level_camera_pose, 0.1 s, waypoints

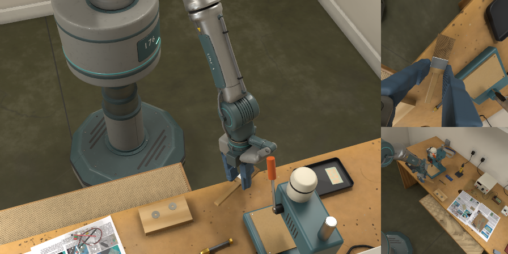R 166 1079 644, 15 96 -22, 72 -26 -64, 31. Camera 1132, 1 79 61, 100 -2 0
R541770411515596478572474436031

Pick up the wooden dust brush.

R538765407520593468578465447000
